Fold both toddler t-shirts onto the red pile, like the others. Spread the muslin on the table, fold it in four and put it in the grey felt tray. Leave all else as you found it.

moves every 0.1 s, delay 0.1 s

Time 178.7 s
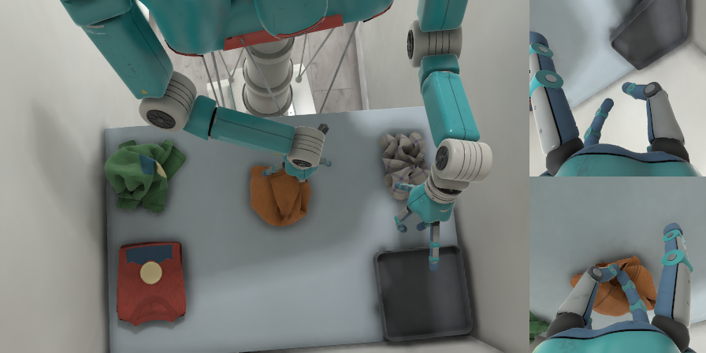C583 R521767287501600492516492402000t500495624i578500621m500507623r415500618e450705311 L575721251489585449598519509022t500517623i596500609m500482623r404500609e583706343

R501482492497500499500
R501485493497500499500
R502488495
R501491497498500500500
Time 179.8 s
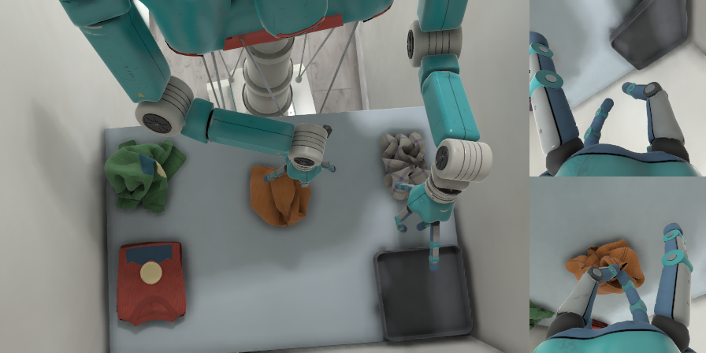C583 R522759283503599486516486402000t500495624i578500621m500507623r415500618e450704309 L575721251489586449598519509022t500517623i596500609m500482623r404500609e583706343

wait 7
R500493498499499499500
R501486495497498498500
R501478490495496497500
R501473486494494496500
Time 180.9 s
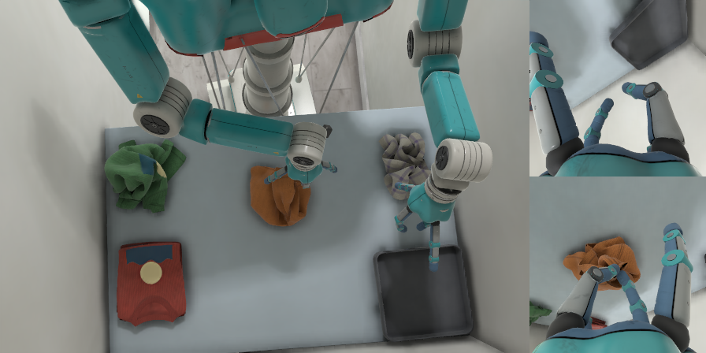C583 R522754281506598482519482404000t500495624i578500621m500507623r415500618e448704307 L575721251489585449598519509022t500517623i596500609m500482623r404500609e583706343

R502470483493493494500e489494485
R503471481492493494500e489493484
R503477479491493494500e490494486
R503485478491493494500
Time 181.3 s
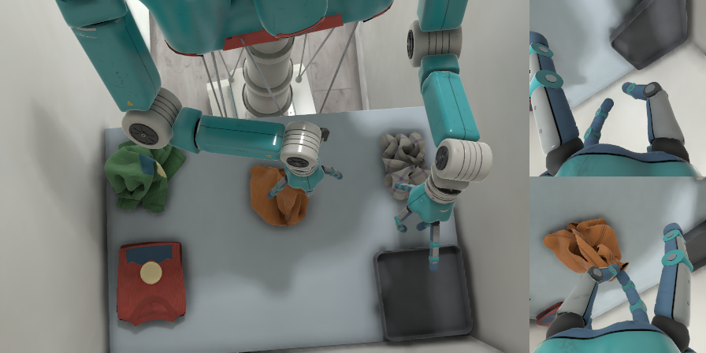C583 R523743272517595473526469409000t500495624i578500621m500507623r415500618e444701301 L575721251489586449598519509022t500517623i596500609m500482623r404500609e583706343

R504492476490492494500
R505497475488492494500
R504500473487492494500
R505500472487492494500
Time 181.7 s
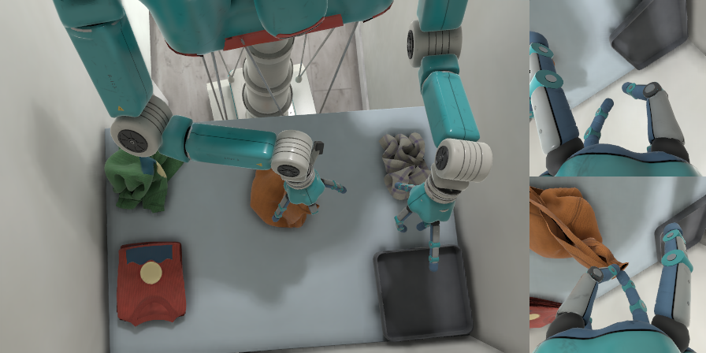C583 R526741261529587460533452419000t500495624i578500621m500507623r415500618e439699298 L575721251489585449598519509022t500517623i596500609m500482623r404500609e583706343

R505500472487492494500
R505500473487492494500
R505501474488493495500
R505502475489494495500
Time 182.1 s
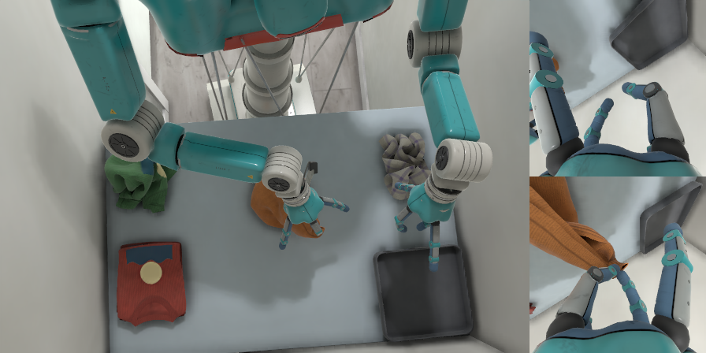C583 R528741248541575449537435434000t500495624i578500621m500507623r415500618e436698295 L575721251489585449598519509022t500517623i596500609m500482623r404500609e583706343

R504508476491496495500e501496495
R506513476491496495500t500531470m500465459
R504522477492497496500m500465460
R504527479492497496500
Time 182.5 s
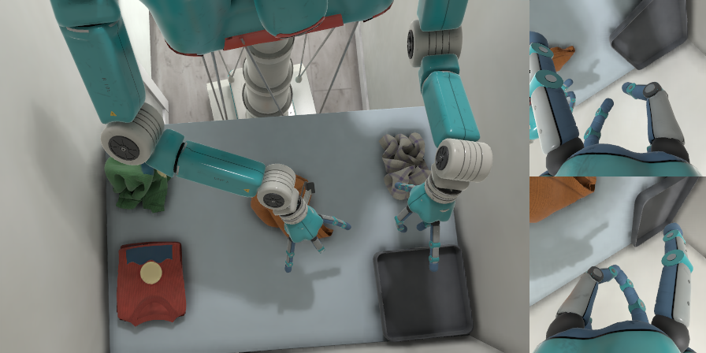C583 R531746239548566443536425444000t500496623i578500621m500501620r415500618e437697294 L575721251489586449598519509022t500517623i596500609m500482623r404500609e583706343

R503528482492497497500
R502527485493497497500
R502521489495498498500
R501514493497499498500t500530473i498500501m500467464r502500501
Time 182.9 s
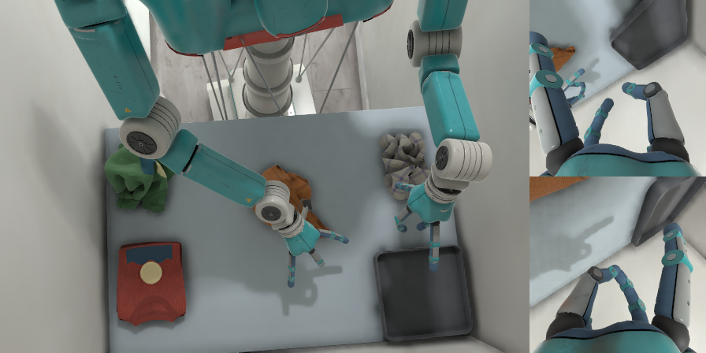C583 R532758230554558438535418454000t500496623i578500621m500501620r415500618e445698297 L575721251489586449598519509022t500517623i596500609m500482623r404500609e583706343

R500506497t500524479i495500502m500473473r504500503
Rt500519485i494500503m500480482r506500503
Rt500512490i494500503m500488490r506500503
Rt500505496i494500502m500498498r506500503
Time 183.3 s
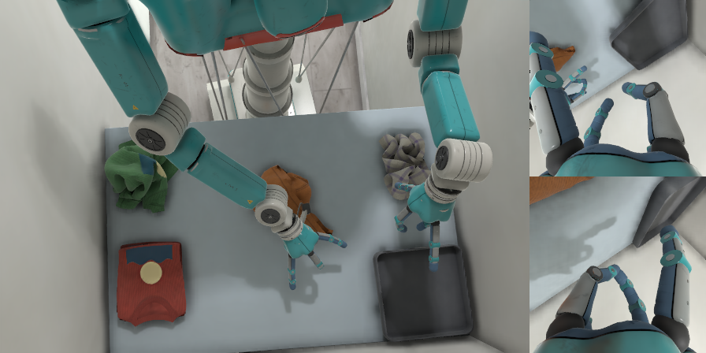C583 R532761229555556437534417456000t500495623i574500623m500501619r420500620e449698299 L575721251489586449598519509022t500517623i596500609m500482623r404500609e583706343

Rt500501498i500500499m500503501r503500501 L500499501
Rt500501499i505500497m500503501r499500499 L500503501500499501500
Ri511500495r496500497 L500507502499497503500
Rt500499501i524500485m500505503r480500486 L499513504499494505500
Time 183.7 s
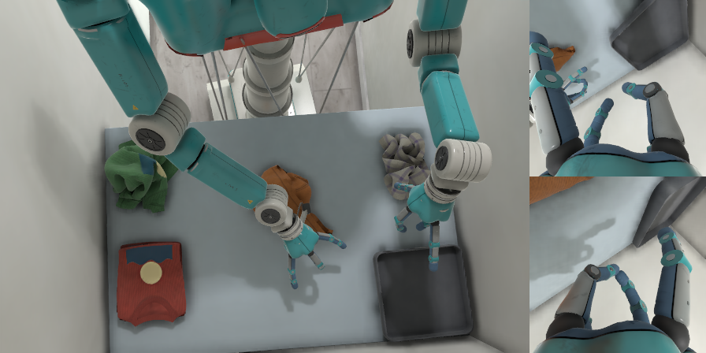C583 R532761229555556437534417455000t500494622i575500622m500505620r422500621e449698299 L575723251488585449597521511022t500517623i596500609m500482623r404500609e583707345

Rm500505503 L499519505498492507500
L499524505498490509500
Rt500501500m500501501 L499526505498489510500
Rt500502500i503500498m500499501 L499526505498489510500
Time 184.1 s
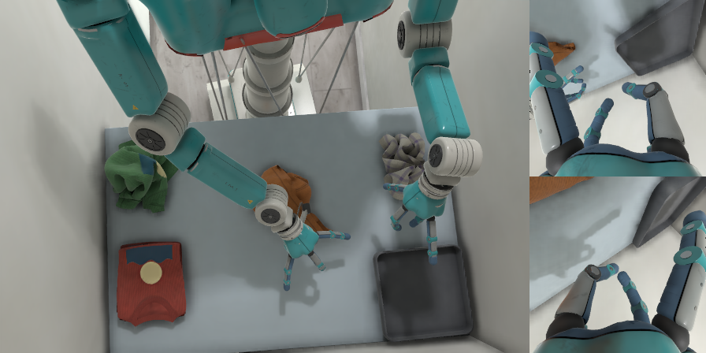C583 R532761229555556437534417455003t500493623i595500609m500509623r405500609e449698299 L574733252485582445591533524022t500517623i596500609m500482623r404500609e578710351

Rt500501500m500500501 L499526506498490510500
Rt500511492i498500502m500484488r500500501 L499524505498490509500e484505514
Rt500523481i495500504m500468471r502500502 L499521504498491508500
Rt500529471i495500505m500462455r505500504 L499516504498493506500
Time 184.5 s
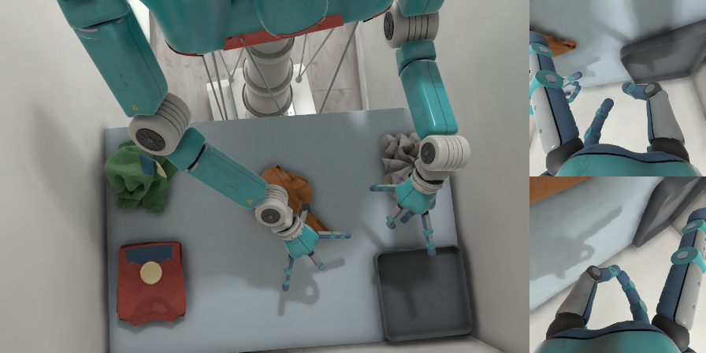C583 R532761229555556437534417455000t500497621i594500610m500505620r404500609e449699299 L574744254482578440581546536022t500517623i596500609m500482623r404500609e572712357

Rt500523479i495500504m500469468r505500504 L500510503499495504500
Rt500517486i495500504m500476479r505500504 L500505502
Rt500511491i495500504m500483487r505500504
Rt500504496i494500504m500492494r505500504
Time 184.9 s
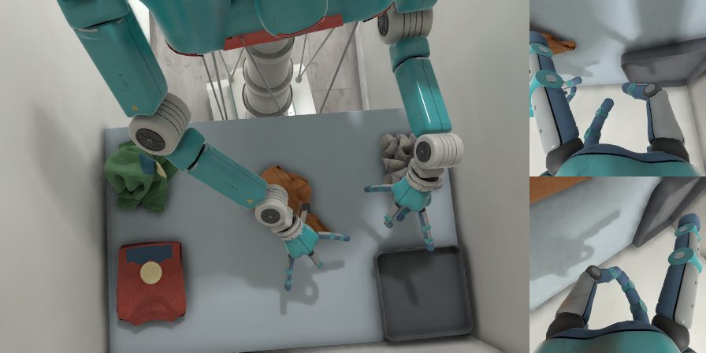C583 R532761229555556437534417456000t500497620i589500615m500504620r410500613e449699299 L574747255482577439578549539022t500517623i596500609m500482623r404500609e571712359

Rt500497500i494500504m500502500r506500504
Rt500497501i494500504m500504501r506500504
Ri497500502r506500504 L500497500
Rt500504497i501500499m500494496r502500501e497503497 Le499504500
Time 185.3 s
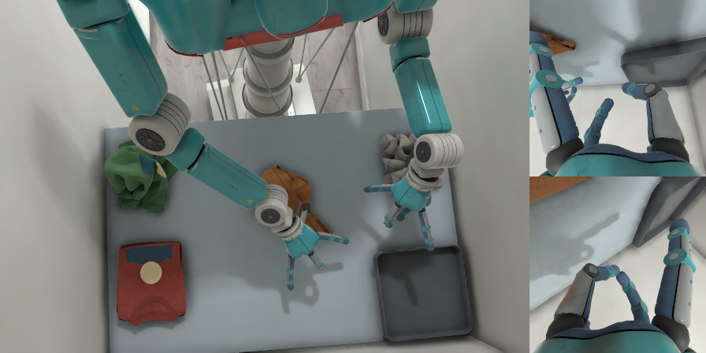C583 R532761229555556437534417455000t500494621i583500619m500507620r416500618e449699299 L574747255482577439578549539022t500517623i596500609m500482623r404500609e571712359

R500498500t500518487i503500497m500476481e494506495 Le499508500
Rt500527476i502500499m500465463r501500500e491509494 Le499511499
Rt500524478i496500502m500469467r505500503e490511494 Le500513499
Rt500518484i494500503m500476477r506500503e490514494 Le501515498
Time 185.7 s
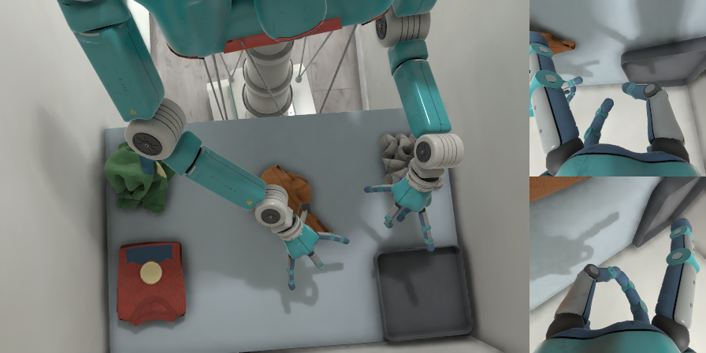C583 R532761229555556437534417455000t500496620i585500618m500503618r418500619e446702297 L574747255482577439578549539022t500517623i596500609m500482623r404500609e571716358

Rt500513490i494500503m500484487r506500503e490515494 Le501517497
Rt500506495i494500503m500492494r506500503e490516493 Le500519497
R500497500t500500499i494500503m500501500r506500503e490516492 Le501520496
Rt500495501i494500503m500506503r505500502e491516492 Le501520495
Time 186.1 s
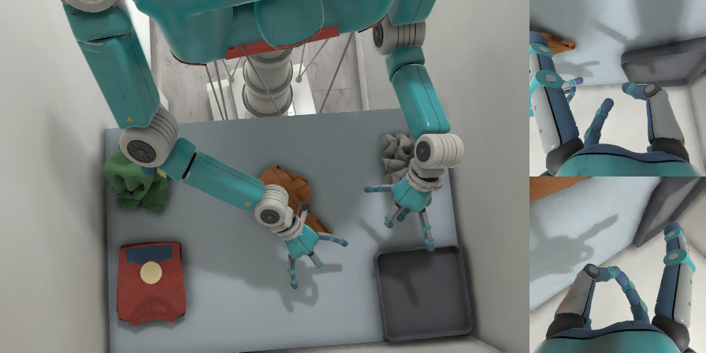C583 R532760229555556437534417455000t500495619i577500622m500504618r425500622e441709294 L574747255482577439578549539022t500517623i596500609m500482623r404500609e571724357

Ri500500499m500506503r498500499e492516493 Le501519494
R500499500t500497501i506500497r492500496e493516493 Le501519494
Rt500512493i510500495m500485489r489500494e494515493 Le502519494
Rt500524482i507500496m500469472r492500496e494515493 Le502519493
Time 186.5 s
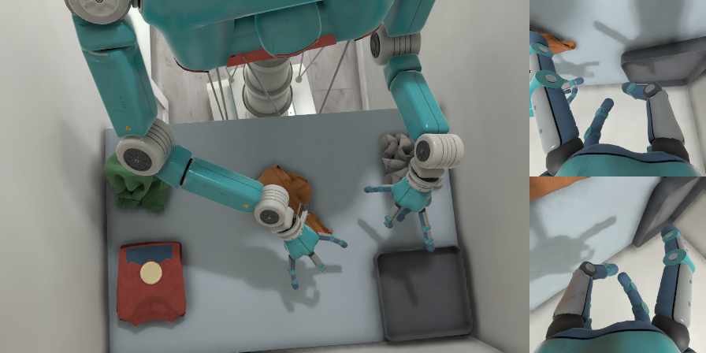C583 R532761229555556438534417455000t500493620i579500620m500507619r421500620e438716290 L574747255482577439578549539022t500517623i596500609m500482623r404500609e572733354

Rt500528476i501500499m500464462r498500499e495514494 Le501517493
Rt500521483i494500503m500473474r506500503e496512495 L500499500e501515494
Rt500515489i494500503m500480484r506500503e497510495 Le501512495
R501499501t500509493i494500503m500488492r506500503e498508496 Le501510496
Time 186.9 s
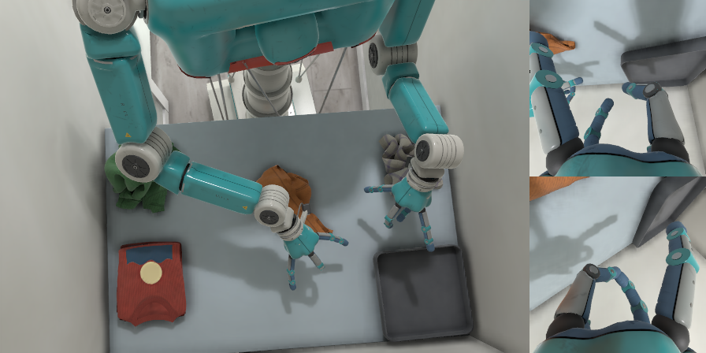C583 R532761229555556438534417455000t500496619i578500621m500503617r422500621e436721288 L574747255482577439578549539022t500517623i596500609m500482623r404500609e572739351

Rt500503497i494500503m500497498r506500503e499506498
R500500501t500496501i494500503m500506503r506500503
Rt500496502i499500501m500507504r502500501
Ri506500497r494500497
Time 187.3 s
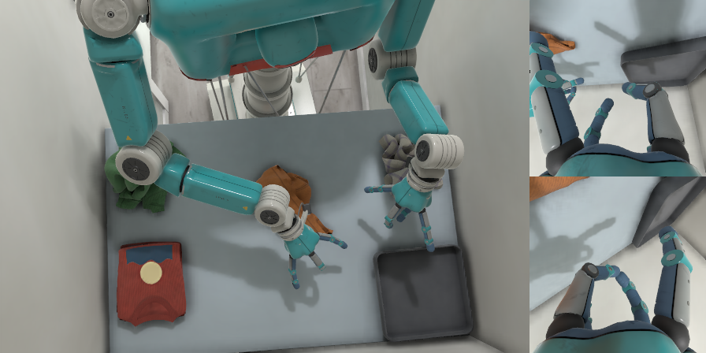C583 R533761229555556438534417456001t500493620i572500623m500507619r428500623e435722287 L574747255482577439578549539022t500517623i596500609m500482623r404500609e572741350

Rt500506497i510500495m500492496r490500495
Rt500520486i510500495m500473479r490500495
Rt500529474i504500498m500463460r496500498
Rt500524478i498500501m500468465r502500501
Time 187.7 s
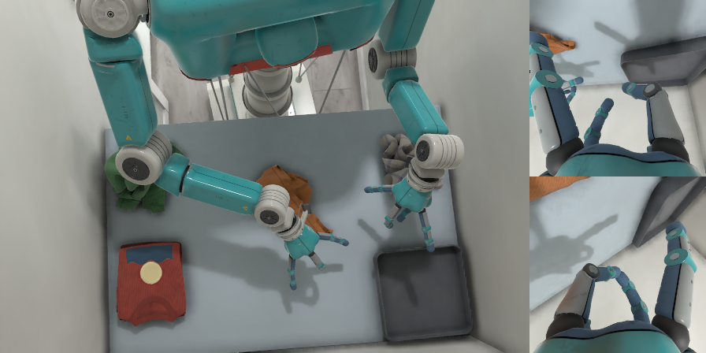C583 R532761229555556438534417456000t500497619i582500619m500504618r418500619e435723287 L574747255482577439578549539022t500517623i596500609m500482623r404500609e572741350

Rt500519483i494500503m500475475r506500503
Rt500513489i494500503m500482485r506500503
Rt500507493i494500503m500490492r506500503
Rt500501498i494500503m500499499r506500503
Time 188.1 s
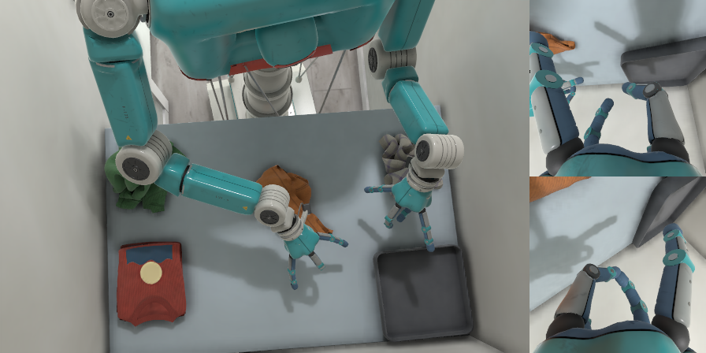C583 R532761229555556438534417455000t500496619i576500622m500503618r424500622e435723288 L574747255482577439578549539022t500517623i596500609m500482623r404500609e572741350

Rt500495502i494500502m500507504r506500503
Rt500495502i501500499r499500499
Ri507500496r493500496
Rt500508496i511500495m500490494r490500495
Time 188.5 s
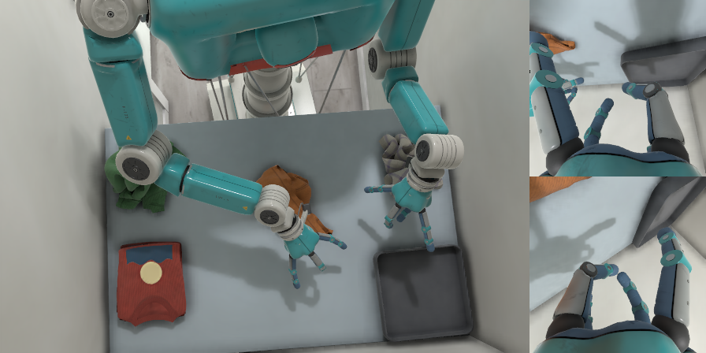C583 R533761229555556438534417455005t500491621i574500622m500509621r426500623e435723288 L574747255482577439578549539022t500517623i596500609m500482623r404500609e572741350

R500498501500499501500t500507497i510500495m500491494r489500495
R500498503501498503500t500496501i512500493m500503500r488500493
R500498505502496506500t500481504i513500491m500518505r487500491
R500498507503494509500t500479504i512500491m500521505r489500491
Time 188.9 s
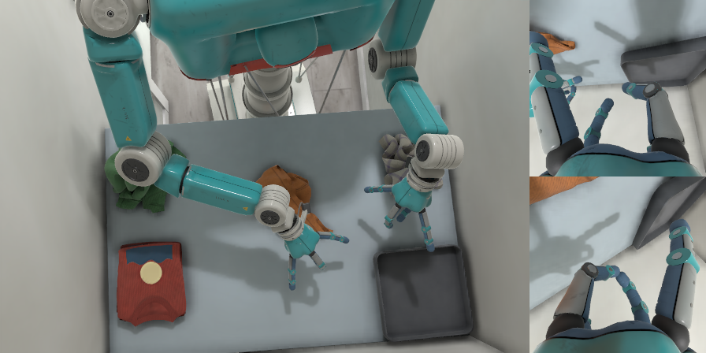C583 R533761230554558439537419455001t500492620i585500617m500507619r414500617e435722287 L574747255482577439578549539022t500517623i596500609m500482623r404500609e572741350

R500498508504493511500t500485502m500516503r492500493
R501498509505492512500t500494500i505500496m500508501r495500496
R501498510505492513500t500499500m500502500
R501498510505492513500t500501500
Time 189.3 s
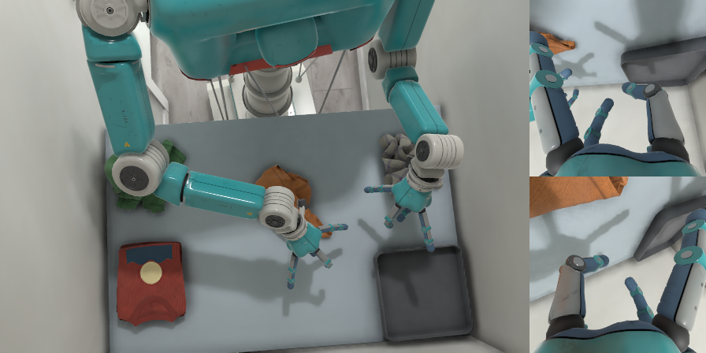C583 R533761234548572450557431456037t500474623i596500608m500525623r403500608e437714279 L574747255482577439578549539022t500517623i596500609m500482623r404500609e572741350

R501499509505492513500m500499500
R501499509505491513500t500502500
R501499508505491513500
R501499508505492513500m500499500
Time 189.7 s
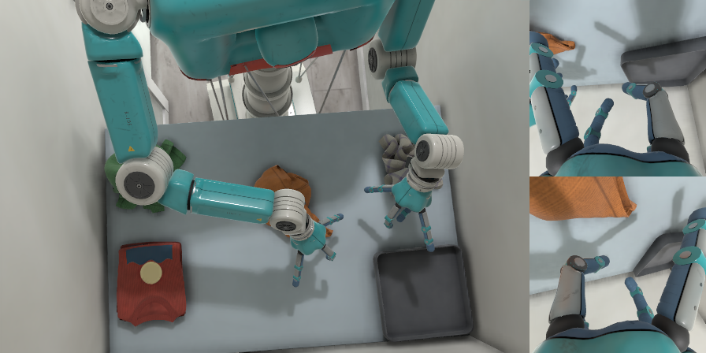C583 R533761238539584461575447460034t500476623i596500608m500524623r403500608e442707275 L574747255482577439578549539022t500517623i596500609m500482623r404500609e572741350

R501499508506492513500
R501499508506491513500t500501500m500499500
R501499506504490512500
R501499506503489510500
